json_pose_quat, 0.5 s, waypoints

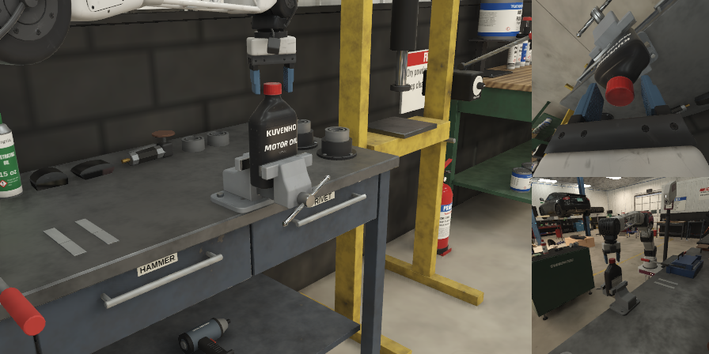R 1101 352 281, 0 0 -100, -87 49 0, 60. Camera 328 -473 460, 64 70 -32, 74 -68 -2
{"arm": {"position": [1.101, 0.352, 0.281], "rotation": [0.001, 0.504, -0.864, 0.002], "gripper": 0.060}}

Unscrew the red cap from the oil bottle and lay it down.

{"arm": {"gripper": 0.022}}
